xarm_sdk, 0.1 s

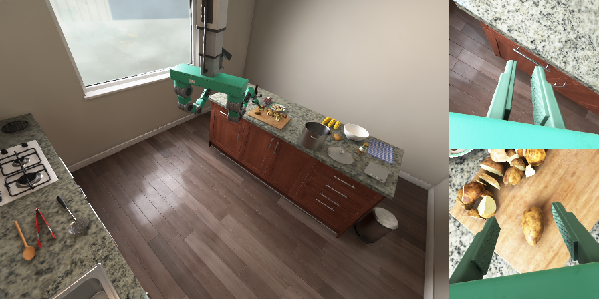R 682 -357 1027, 35 -54 -77, -84 -54 0, 73. L 578 123 1142, 61 -3 -79, -5 -100 0, 22. Base. Camera -1345 -594 2066, 72 21 -66, 36 -93 10
right.set_servo_cartesian([681.5, -357.4, 1026.9, 180.0, -40.0, -57.2])
right.set_gripper_position(597)
left.set_servo_cartesian([577.9, 123.1, 1142.3, 179.9, -37.8, -2.8])
left.set_gripper_position(178)
base.move(0.0, 0.0, 0.0)

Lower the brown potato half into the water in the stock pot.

right.set_servo_cartesian([681.9, -360.2, 1018.9, 179.9, -40.0, -57.1])
base.move(-0.1, 0.2, 0.0)
